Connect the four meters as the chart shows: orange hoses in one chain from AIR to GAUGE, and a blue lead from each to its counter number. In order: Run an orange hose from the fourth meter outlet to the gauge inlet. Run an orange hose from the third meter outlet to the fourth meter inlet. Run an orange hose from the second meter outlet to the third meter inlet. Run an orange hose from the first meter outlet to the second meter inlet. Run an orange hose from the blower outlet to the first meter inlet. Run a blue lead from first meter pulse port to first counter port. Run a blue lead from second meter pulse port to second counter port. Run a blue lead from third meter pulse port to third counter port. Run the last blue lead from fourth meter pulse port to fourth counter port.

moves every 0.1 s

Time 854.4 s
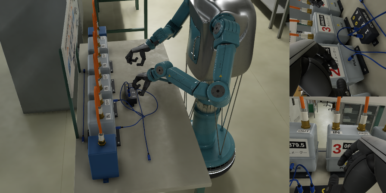C539 R479757637478582446404491526013t518527606i517567607m507544574e537744722 L484757574454584471553500415013t517473606i517433608m506457574e573718524

R500503509518495497500 L507505466500482500500
R500503509518495497500 L507505465499482500500
R499504509518496497500 L507505465499482500500
R499504508519496497500 L507505466500482500500
R500504508519495497500 L507505466500482500500
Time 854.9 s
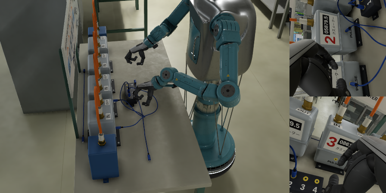C539 R479760643486596475402489514013t518527606i517567607m507544574e529740719 L488760556466584458577500437013t517473606i517433608m506457574e583716521

R499504509518495498500e484490493 L507505465499482500500
R499505509518496498500 L507505465499483500500
R499504508518496498500 L507505465500483500500
R500504508518495497500 L507505464500482500500
R500505508518495497500 L507505465499482500500
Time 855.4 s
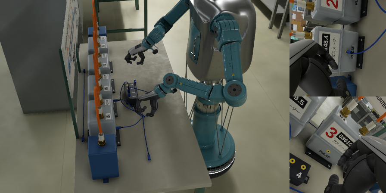C539 R479762648490599507401490502013t518527606i517567607m507544574e522736715 L492762537481584449594500465013t517473606i517433608m506457574e588714520

R499505509519496497500 L506505465499482500500
R500506508519496497500 L506506465500482500500e503499500
R500508508518496498500 L506508466500483500500
R500510508516496498500 L506509468499484500500
R500515507514496498500 L506514472499486500500
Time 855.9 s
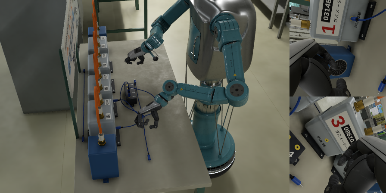C539 R479766654493592538400495492013t518527606i517567607m507544574e518732710 L496766518498584446600500496013t517473606i517433608m506457574e590715520

R500521506512497498500 L505520476500488500500
R500528504510497498500e501502495 L503528481500491500500
R500534503508498499500e503504495 L502534485500493500500
R500541503505499499500e507507495 L502540490499495500500
R501543502503499500500 L502542494499497500500
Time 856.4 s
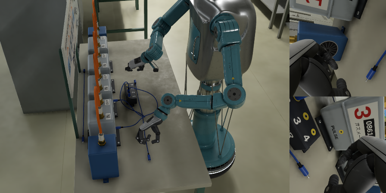C539 R479781657493584553401500487013t518527606i517567607m507544574e520734706 L499781509507584446599499512013t517473606i517433608m506457574e589723526

R500528501501499500500 L501528498
R500511500
L500501500
R500500500
L500500500
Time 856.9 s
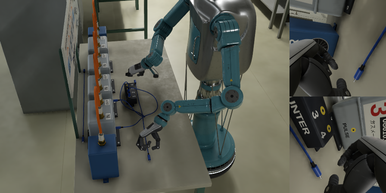C539 R479789657493584554401500487013t518527606i517567607m507544574e522736706 L499789508507584446599500513013t517473606i517433608m506457574e589727529

hold
hold
R500499499
hold
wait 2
R500517501 L500517500
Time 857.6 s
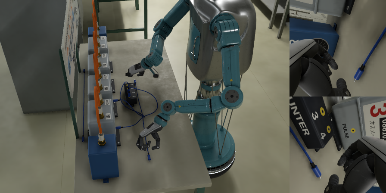C539 R479789657493584554401500487013t518527606i517567607m507544574e522736705 L499789508507583445599500513013t517473606i517433608m506457574e589727529

R500533501 L500533500501500501500
R501535501 L500535501
R501525500499499500500 L500526500
R501514500 L500514500500500500500
hold
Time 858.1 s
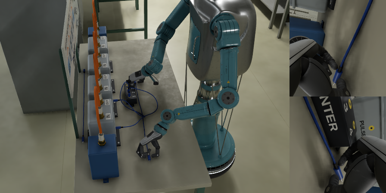C539 R479802657492584554401500486013t517527606i517567607m507544574e525739703 L499802508507584446599501513012t517473606i517434607m506457574e587733535

hold
Rt500502501i500498501 Lt501498500i500502501
Rt500505501i500496501 Lt501496500i500504501
hold
Ri501495500 Lt501496500i501505500
Rt501502500i501495500 Li500505500
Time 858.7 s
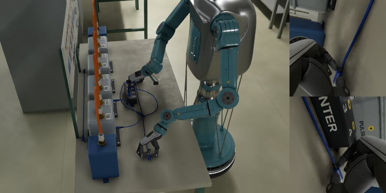C539 R479802657492584553401500486006t517532607i518563607m507544574e525739703 L498802508506584446599501513006t517469606i518437607m506457574e586733535

Ri501495500
Rt501501500i500496501 Lt500498501i500504501
Rt501502500i500496501 Li500504501
Rt500503500i500496501 Lt500498500i500504500
Rt501499500i500500501 L502504500t501500500i500505500
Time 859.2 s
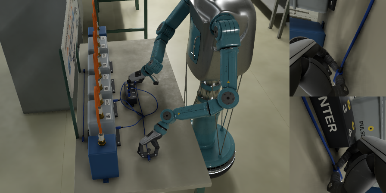C539 R479802657492584553401500486002t517534607i518558608m507544574e525739703 L498801508506584446599501513002t517466607i518441608m506457574e586733535

Rt501505497i501494497m500500499 Lt501495497i501506497m500500499
Rt502512493i502488493m500500497 Lt501488494i502511494m500500497
Rt502517490i503484490 Lt502483490i503515490
Rm500500497 Lm500500497
Rt502518490i503483490m500500497 Lt502482490i503517490m500500497
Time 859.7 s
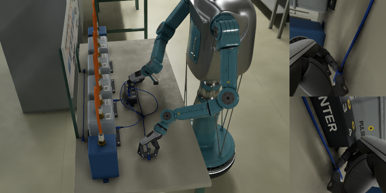C539 R479802657492584553401499486001t518535606i519557607m507544570e525739703 L498801508506584446599501513001t518465606i519443607m506457571e586733535

Ri503483490m500500497 Li503517490m500500497
Rm500500497 Lm500500497
R501500500 L502501502
R501485496499501500500i503483489m500500497 L500487508500502499500m500500497
R501470492496501500500e492494505 L498472516500504499500
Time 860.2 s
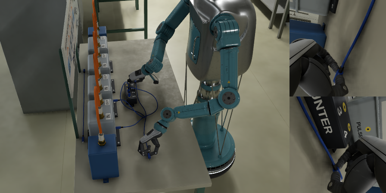C539 R479798656492585552401499487001t517535607i519557608m507544566e525739703 L498798510506584446599500511001t517466607i519443608m506457566e587732534

R501467492492502501500t502514491i503486491m500500497e492493509 L495467523500507500500t502486491i503513491m500500497
R502475494489503502500e496497512 L493474527500511500500t502489494i502510494m500500497
R502483496486504502500t502516490i503485490m500501498 L491483531500515500500t502490494m500499498
R501489497484505502500t502513493i503488493 L490488533500517500500t501492495i502508495
R501491498483505502500t501508495i502492495m500501498 L489489534500517500500m500498499
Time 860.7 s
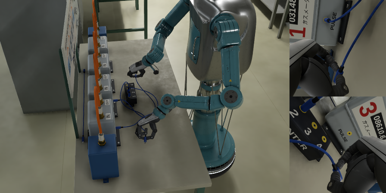C539 R480787652492595531400494494002t518534607i518557608m507545563e524737710 L493787526493584446599500487001t518466606i519443608m506456563e588727529

R502491498482505502500m500501499 L489489534500517500500
R502491498482505503500 L489490534500518500500
R502492499483505503500t501508496 L490491534501518500500
R501492499483504502500 L490490534501518500500
R501492498482504502500 L489490533500518500500
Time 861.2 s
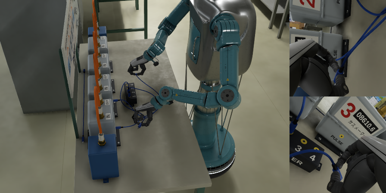C539 R481783650490599500401490505002t518534606i519557608m507545562e529740720 L487781544476584451590500456002t518466606i519443608m506454562e585725527

R502493498482505502500e510501517 L489490533500517500500
R502493498482505503500 L489490533500517500500
R502492498483505503500 L489489533500518500500
R502493498483504502500 L489490533501518500500
R502493498482504502500 L489490533501518500500t501491495
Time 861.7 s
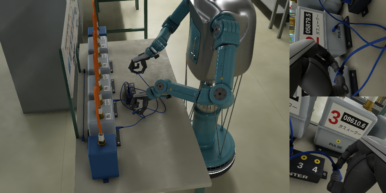C539 R481778648485594469402490517002t518534606i519557608m507545562e535741728 L480776562462584461571500430002t518466606i519443608m506454562e577723527

R502493498482505503500 L489490533500517500500
R502493498482505503500 L489490533500517500500t501492496
R502494498482505502500e514502512 L489490533501518499500
R502494498483505502500 L489490533501518500500
R502493498483505503500 L488490533500518500500t501491495i501508495
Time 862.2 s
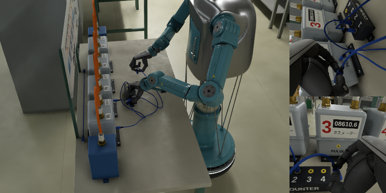C539 R482774646477579443405493529002t518534606i519557608m507545562e543742734 L474771580451584475545500411002t518466606i519443608m506454562e566721528

R503493498482504503500 L489490533500518500500t501492496
R502495497482504503500 L489489533500517500500t501491496
R500498497484504502500 L489490531501516500500t501492496
R497503497485504502500 L490492527501515499500
R491515497489503502500e509505493 L493494520500511500500
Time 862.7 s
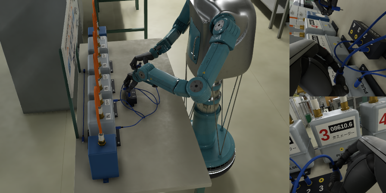C539 R482773644470558424407499537002t518534606i519557608m507545562e553745735 L468766596447584491518500402002t518466606i519443608m506454562e552719532

R487524497493502501500e503505490 L496496513500507500500
R490518498
Rt501510495i501490494 L499499501
Rt501509496i501491495
Rt501508496i501492495
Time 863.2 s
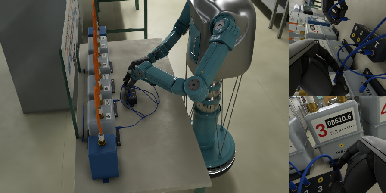C539 R478779643468554422407500538002t518534607i518557608m507545562e554746733 L467765599446584493514500401002t518466606i519443608m506454562e550718534

hold
hold
R488502481499500502500
R477505464499500503500
R475507462500500503500t501509496i502491495
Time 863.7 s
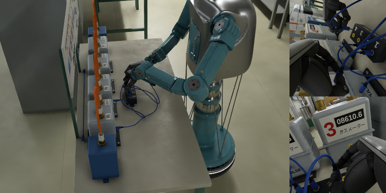C539 R472780633467553422407498538002t518534607i518557608m507545562e551748724 L467765599446584493514500401002t518466606i519443608m506454562e550718534

R481507471t501511494i502490493e486503468
R490504484500501501500t501513493i502488492e491500482
Rt501515492i503487491e496500494
R500500500500500500500t501514493i502487492
R500500500t502508496i498491494
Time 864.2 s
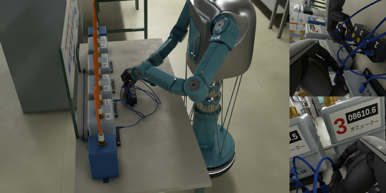C539 R469782628466552422408497538002t516534607i519557608m507545562e547749716 L467765599446584493514500401002t518466606i519443608m506454562e550719534

Rt502507497i500492495 L500500500
Rt502508496
hold
hold
R500503501
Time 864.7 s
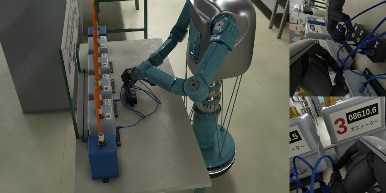C539 R469782627466552422408497538002t518534607i518557608m507545562e547749716 L467765599446584493514500401002t518466606i519443608m506454562e550719534

R501506501
R501507501
R500506501
R500506500
R500505500
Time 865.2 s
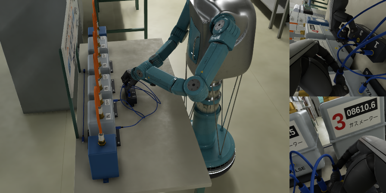C539 R469785628466552422408497538002t518534607i518557608m507545562e548749715 L467765599446584493514500401002t518466606i519443608m506454562e550719534

R500503500
hold
Rt501509495i502492495
Rt501511494i502490494
Rt501515492i503487492m500500501
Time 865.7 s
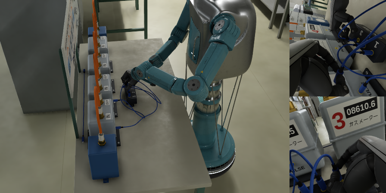C539 R469785628466552422408497538002t518534607i519557607m507545562e548750715 L467765599446584493514500401002t518466606i519443608m506454562e550719534

R500502500
R500504500t501517490i503485490
R501507501t502519488i504483488
R502510502t502521487i504481487
R501511502t502522486i504481486
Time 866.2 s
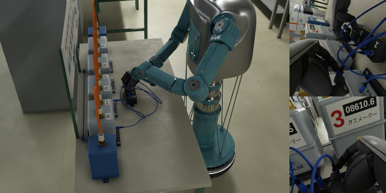C539 R469787628466552422408497538002t519534607i519557607m507545563e549750714 L467765599446584493514500401002t518466606i519443608m506454562e550719534

R502513502
R502516502
R502517502
R503513502
hold
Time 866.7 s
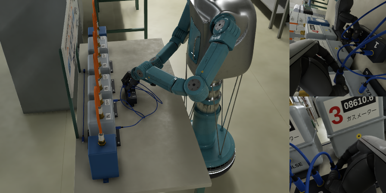C539 R469789628466551421408496538002t522534607i519557607m507545563e550750713 L467765599446584493514500401002t518466606i519443608m506454562e550719534

hold
hold
R501508500
R500504499
R499500498
R499497497
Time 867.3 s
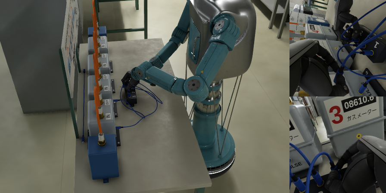C539 R469789628466553422408497538002t522534607i519556607m507545563e550750713 L467765599446584493514500401002t518466606i519443608m506454562e550719534

R499497497
hold
hold
R499499498t499517490i503485491
R499500498t500506497i501494497
Rt500499500i500501500
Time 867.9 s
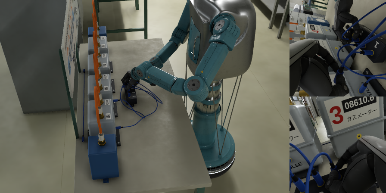C539 R469789628466553422408497538002t521534607i519556607m507545563e550750713 L467765599446584493514500401002t518466606i519443608m506454562e550719534

L500500503
R501497503t500499500 L503494520
R504492511t500498500i500502500e500497516 L506487539
R509486522t500495500i499506500 L506483549
R512481530t498494500i499508500m500499505 L506483550
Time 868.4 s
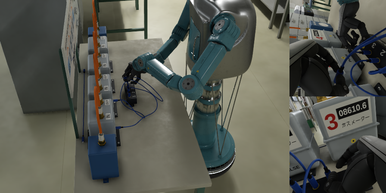C539 R471785634466553422408497538008t521530607i518561607m507545563e550749719 L469760615446584493514500401002t518466606i519443608m506454562e545721540

R514476535t497495500m500500506 L504487546
R514472537502499500500i499504500m500500506e505486546 L500492542
R513473537504499500500t498500499m500500506e501482545 L495499538
R512476536505499499500e499479542 L491505535
R510479534507498499500m500499504 L486512530
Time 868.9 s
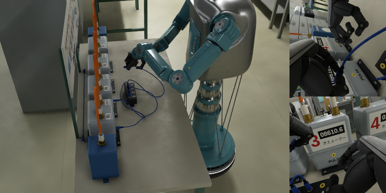C539 R478771654467558425407495537013t518527606i517566607m507544572e553742742 L467759636446584493514500401002t519466606i519443608m506454562e536725556

R507482532510497498500 L481517526t500491495
R504485530513497498500 L476524521t500489494i501510494
R502489528514496498500 L475528516t501487493i502512493
R501492526516496498500 L483519509t501485492i503513491
R500494525518496497500 L493507503t501483491i503515490
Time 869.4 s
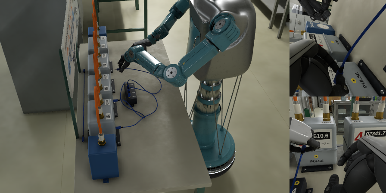C539 R480766670474576440405490529013t518528606i517567607m507544574e548729756 L457769644446584492514500401002t518466606i518443608m506454562e531726570

R500494524518495497500 Lt501484491
R500495524518495497500e486477514 Lt500489494i502511493
R500496525518496497500 Lt501492496i501508495
R499495525518496497500
R500495524518495497500 Lt501492496
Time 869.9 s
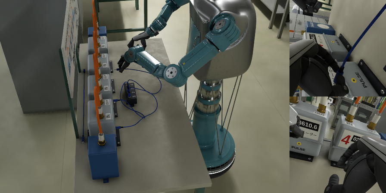C539 R480764684482593467402487517013t518528606i517567607m507544574e542718763 L457769644446584493514500401002t518466607i519443608m506454562e531726570

R500495524519495497500 Lt500492496
R500496524519496497500
R500496524518496497500
R500497524518496497500
R499497524518496497500
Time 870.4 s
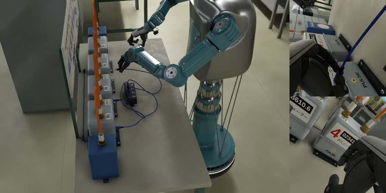C539 R481762698488599498401488505013t518528606i517567607m507544574e539712766 L457769644446584493514500401002t518466606i519443608m506454562e531726570

R499497524518496497500
R500497524519496497500
R500497524519496497500
R500497524518496497500
R500497524518496497500
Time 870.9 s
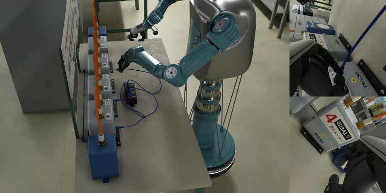C539 R480760712492595530400493494013t518528606i517567607m507544574e537708766 L457769644446584493514500401002t518466606i519443608m506454562e531726570

R501498524518495497500
R500498524518495497500e497493501
R500498522517496497500e497494501
R500498514511498498500
hold
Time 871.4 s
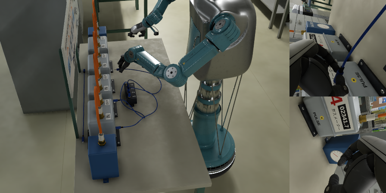C539 R481759723493584553401500487013t518528606i517567607m507544574e537706767 L457769644446584493514500401002t518466606i519443608m506454562e531726570

R500500501501500500500
hold
L500503501
L498516504500500499500
L495529508
L493533510500499499500
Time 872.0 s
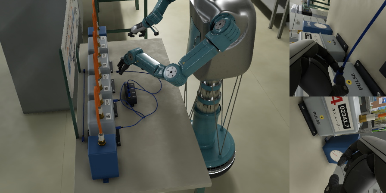C539 R481759723493584554401500487013t518528606i517567607m507544574e536706767 L456775646447585493514500401002t518466606i519443608m506454562e531727573

L493530509500499499500t501490495i501510494
L492524506t501488494i501511493
L492518504t502486493i503513492
L494509502t502484491i503514491
L498503501t501488493i502511493
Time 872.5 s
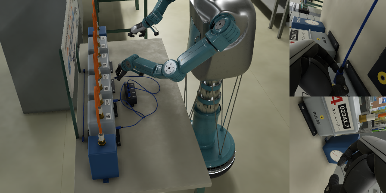C539 R481759723493584554401500487013t518528606i517567607m507544574e536706767 L452787649448585492515500401002t518466607i518443608m506454562e530728582

Lt500492496i501508496
hold
hold
L499500500i502508495
L497499501
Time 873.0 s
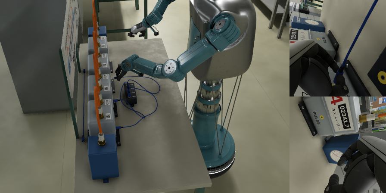C539 R481759723493584554401500487013t518528606i517567607m507544574e536706767 L452787649448585492515500401002t518466607i518443608m506454562e530728582

L496499501
L495500500
L495500499
L495500499
hold
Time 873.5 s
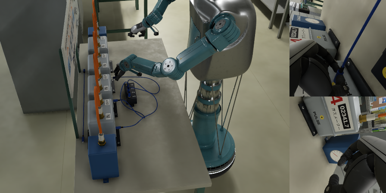C539 R481759723493584554401500487013t518528606i517567607m507544574e536706767 L449787649448585492515500401002t518466607i519443608m506454562e528726584

hold
hold
L498500499t501490495i501509495
L497500499i501509494
L494499498t501488494i502511494
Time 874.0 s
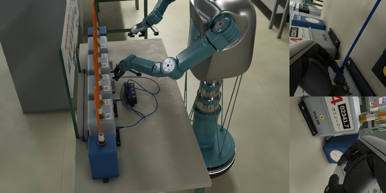C539 R481759723493584554401500487013t518528606i517567607m507544574e536706767 L449787649448585492515500401002t518466607i519443608m506454562e528726584

L492498497t501485492i503513492
L490498496t501483491i503515491
L490499497t501482489i501517489
L487498495t501479487i504519487
L487498494t501477486i505520486e492490504
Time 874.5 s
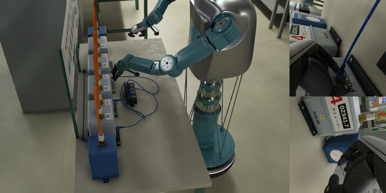C539 R481759723493584554401500487013t518528606i517567607m507544574e537706767 L446786648448585493514500401002t521466607i519443608m506454562e526724587

L489498494
L492499495t499478485
hold
hold
L496500496
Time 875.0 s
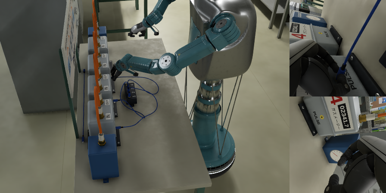C539 R481759723493584554401500487013t518528606i517567607m507544574e536706767 L445786648448585493514500401001t521465607i519443607m506454562e525722587

L498501497
L501502498
L503502499
L503502499
hold
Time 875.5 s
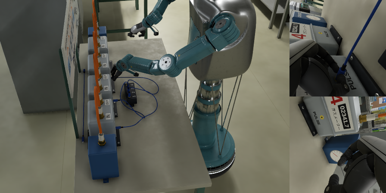C539 R480759723493584554401500487013t518528606i517567607m507544574e536706767 L445786648447585492515500401001t520465607i518443608m506454562e526723586

hold
Li505521484
L501502499t500488493i503512493
L500502499t501500500i500501500
Lt500501500i498499500
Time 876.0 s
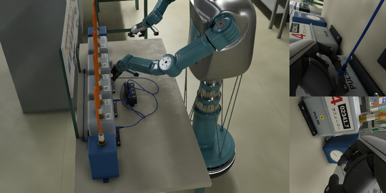C539 R481759723493584554401500487013t518528606i517567607m507544574e536706767 L445786647448585492515500401001t519465607i524444609m506454562e526723586

Lt500502501i495497500
L502498500i498499500
L505492500t500502500i499499499
L511482502t500507501i498493499m500501502
L517473503t499507500i499492499m500501506
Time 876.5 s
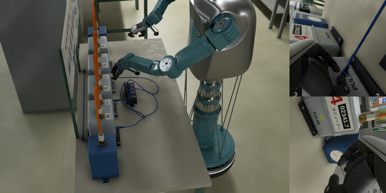C539 R481759723493584554401500487013t518528606i517567607m507544574e536706767 L447783648448585492515500401006t519468607i518440608m506455563e526724582

L522467503
L527465503t499501499m500500506
L530464503t499500499m500500506
L530464504
L530465504m500501504
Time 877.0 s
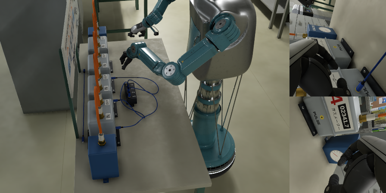C539 R481759723493584554401500487013t518528606i517567607m507544574e536706767 L461764650447585492515500401013t518473607i517433608m506456572e529725571

L530465504500500499500
L524473503
L512486502
hold
hold
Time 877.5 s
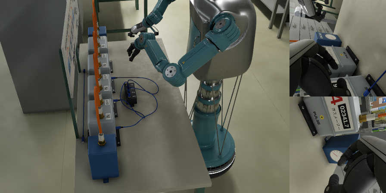C539 R481759723493584554401500487013t518528606i517567607m507544574e536706767 L471754651448585492515500401013t518473607i517433608m506457574e529724568

hold
Lt500501501i500499502
Lt500506509i498491511
Lt500519517i497477517
Lt499531516i498469514
Lt500530508i500475505
